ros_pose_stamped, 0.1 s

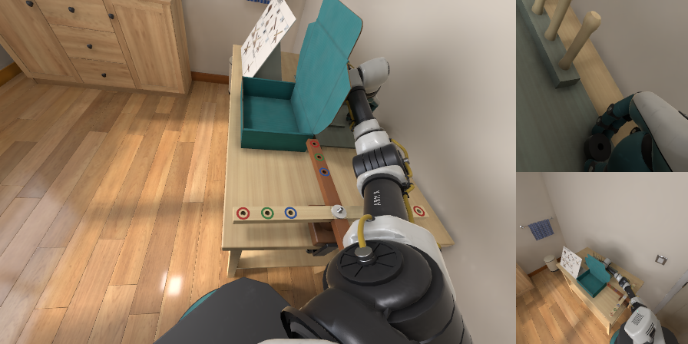R 387 -815 24, 0 0 -100, -2 -100 0, 28, tips 15 24 125, 24 66 126, 7 66 126, -10 40 66, -22 39 60. Base. Head -40 42. Camera 169 -60 435, 39 -47 -79, -62 -77 15
pose: {position: {x: 0.3867, y: -0.8153, z: 0.0242}, orientation: {x: 1.000, y: -0.010, z: 0.000, w: 0.000}}
gripper: {position: 0.0275}
thumb: {thumb_x: 0.0150, thumb_y: 0.0239, thumb_z: 0.1249}
index: {index_x: 0.0237, index_y: 0.0664, index_z: 0.1259}
middle: {middle_x: 0.0068, middle_y: 0.0664, middle_z: 0.1259}
ring: {ring_x: -0.0097, ring_y: 0.0403, ring_z: 0.0660}
little: {little_x: -0.0215, little_y: 0.0391, little_z: 0.0600}
base: {forward: 0.0000, left: 0.0000, turn_left: 0.000}
head: {pan: -0.696, tilt: 0.734}

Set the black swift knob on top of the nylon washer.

pose: {position: {x: 0.3868, y: -0.8152, z: 0.0238}, orientation: {x: 1.000, y: -0.010, z: 0.000, w: 0.000}}
gripper: {position: 0.0098}
thumb: {thumb_x: 0.0180, thumb_y: 0.0531, thumb_z: 0.1143}
index: {index_x: 0.0222, index_y: 0.0535, index_z: 0.1213}
middle: {middle_x: 0.0057, middle_y: 0.0545, middle_z: 0.1204}
ring: {ring_x: -0.0097, ring_y: 0.0403, ring_z: 0.0635}
little: {little_x: -0.0205, little_y: 0.0391, little_z: 0.0570}
base: {forward: 0.0000, left: 0.0001, turn_left: 0.000}
head: {pan: -0.695, tilt: 0.733}
